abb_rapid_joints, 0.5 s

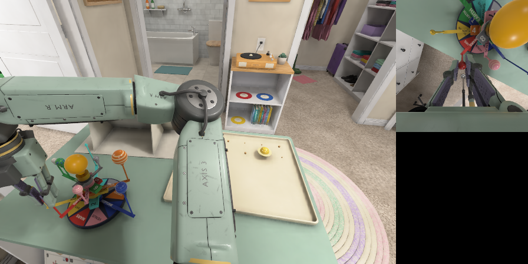R joints 10 110 -74 109 -65 97 89, 509 328 159, 0 1 -100, 25 -97 -1, 14. Torso joints 538. Base. Camera 241 -7 532, 79 -6 -61, -7 -100 0
MoveAbsJ [10.2,110.4,-73.8,109.0,-65.4,97.3,88.6], vmax, fine, tool0;
g_MoveTo 14.2;
Set_torso [538.4];
Set_base [0.0,0.0,0.0];

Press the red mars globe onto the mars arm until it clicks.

MoveAbsJ [10.0,110.7,-74.0,108.7,-65.1,97.6,88.6], vmax, fine, tool0;
g_MoveTo 25.4;
Set_torso [537.3];
Set_base [0.1,0.1,0.0];
